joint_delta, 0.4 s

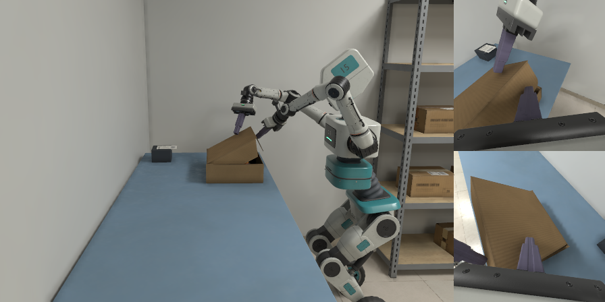R joints 124 30 -111 66 -47 67 -28, 621 -104 201, 31 50 -81, 86 -52 1, 0. L joints 152 10 -135 107 -40 11 12, 502 -90 183, 49 -61 -63, -78 -63 0, 0. Torso joints 198. Base. Camera 712 2005 611, -2 -97 -24, -100 2 0

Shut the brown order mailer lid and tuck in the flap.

R501509498520498496507502 L519466478501511484527504 B500500500
